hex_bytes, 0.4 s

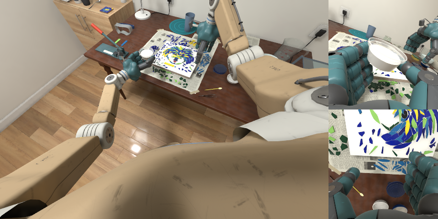R 241 480 650, -1 100 1, 41 0 91, 112, tips 0 -71 180, 43 68 184, 14 68 184, -14 68 184, -43 68 184. L -107 487 608, 67 -1 74, 68 -41 -61, 55, tips 0 43 180, 43 -38 184, 14 -38 184, -14 -38 184, -43 -38 184. Camera 612, 0 90 44, 100 0 0

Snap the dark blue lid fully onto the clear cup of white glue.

40798395180F7ED6B74698008008008008008008008008008008008008008008008007FF7FF800800800BD6800800800800800800800800800800800800800800800
